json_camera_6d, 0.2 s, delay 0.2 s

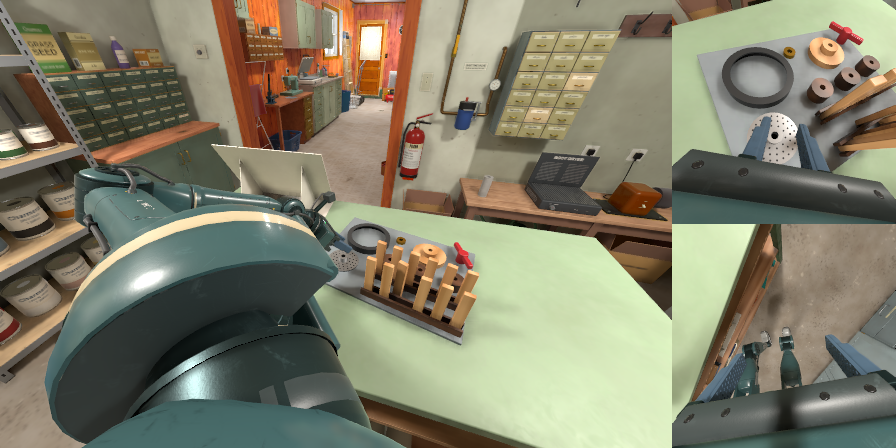R 390 299 115, 0 81 58, 46 52 -72, 110. L 22 57 706, 64 43 64, 40 52 -75, 36. Base. Head 63 35. Camera 1389, 0 -81 -58
{"right": {"position": [0.390, 0.299, 0.115], "rotation": [0.889, -0.266, 0.374, 0.459, 0.515, -0.724], "gripper": 0.110}, "left": {"position": [0.022, 0.057, 0.706], "rotation": [0.655, -0.737, -0.166, 0.398, 0.523, -0.754], "gripper": 0.036}, "base": [0.000, 0.000, 0.000], "head": [1.095, 0.618]}

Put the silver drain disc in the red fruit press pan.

{"right": {"position": [0.390, 0.299, 0.115], "rotation": [0.889, -0.266, 0.374, 0.459, 0.515, -0.724], "gripper": 0.110}, "left": {"position": [0.022, 0.079, 0.727], "rotation": [0.655, -0.737, -0.166, 0.398, 0.523, -0.754], "gripper": 0.036}, "base": [0.000, 0.000, 0.000], "head": [1.094, 0.618]}
